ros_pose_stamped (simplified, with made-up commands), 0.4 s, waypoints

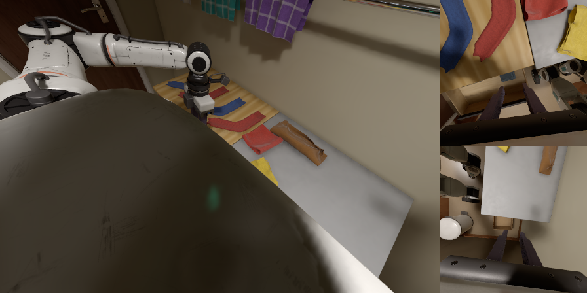R 452 -284 1032, 14 0 -99, 99 -1 14, 34. L 300 407 860, -13 3 -99, -17 -99 -1, 50. Base. Head 50 55. Camera 117 55 1297, 37 44 -82, 77 -64 0
right_pose: {position: {x: 0.4523, y: -0.2836, z: 1.0318}, orientation: {x: 0.710, y: 0.701, z: 0.048, w: 0.049}}
right_gripper: {position: 0.0342}
left_pose: {position: {x: 0.3001, y: 0.4075, z: 0.8599}, orientation: {x: -0.994, y: 0.085, z: 0.067, w: 0.011}}
left_gripper: {position: 0.0504}
base: {forward: 0.0000, left: 0.0000, turn_left: 0.000}
head: {pan: 0.872, tilt: 0.961}

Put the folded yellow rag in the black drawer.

right_pose: {position: {x: 0.4522, y: -0.2836, z: 1.0318}, orientation: {x: 0.709, y: 0.701, z: 0.049, w: 0.048}}
left_pose: {position: {x: 0.3439, y: 0.2554, z: 0.8596}, orientation: {x: -0.986, y: 0.163, z: 0.003, w: 0.025}}
head: {pan: 0.870, tilt: 0.961}
